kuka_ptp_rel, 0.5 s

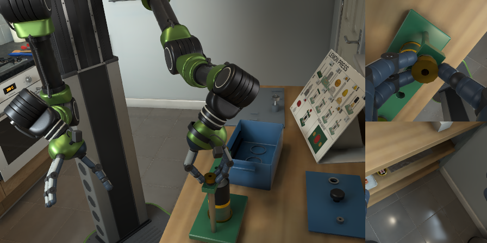R joints 34 -11 135 41 -105 53, 456 -357 212, 67 -24 -71, 1 -95 32, 126, tips 0 -75 146, 12 74 147, -12 74 147. L joints -25 51 49 41 -104 89, 644 -115 203, 0 0 -100, -57 -82 0, 21, tips 0 20 144, 12 -18 146, -12 -18 145. Torso joints 708. Base. Camera 1101 -580 707, -67 58 -47, 69 72 -9

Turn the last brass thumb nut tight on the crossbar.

R: PTP_REL {A1 0.05, A2 0.07, A3 -0.15, A4 0.02, A5 0.01, A6 -0.06}
L: PTP_REL {A1 -3.42, A2 -11.10, A3 20.37, A4 -22.73, A5 23.94, A6 54.95}
L: GRIP(20.7)
L: SET_thumb({thumb_x 0.0, thumb_y -0.6, thumb_z -0.4})
L: SET_index({index_x 0.0, index_y -0.1, index_z 0.3})
L: SET_middle({middle_x 0.0, middle_y -0.3, middle_z 0.3})
